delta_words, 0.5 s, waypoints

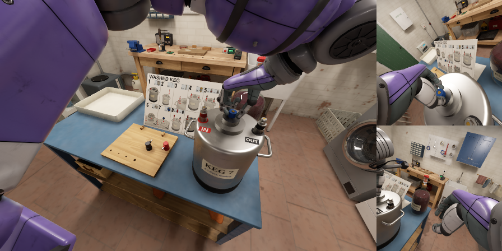R 405 132 138, -25 93 27, 21 -21 95, 20, tips 15 29 125, 24 64 125, 6 64 125, -10 40 66. L 127 209 281, 0 100 0, 75 0 -66, 16, tips 15 -33 125, 24 -65 126, 7 -64 125, -10 -40 66. Base. Head 18 43. Camera 524, 0 68 74, 100 0 0

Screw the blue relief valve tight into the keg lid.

R right 0 close 1t500500500i500500500m500500500r500500500 L left 1 up 1 near 1 cw 58 close 16t501487496i499509497m499508497r500500495 B500500500
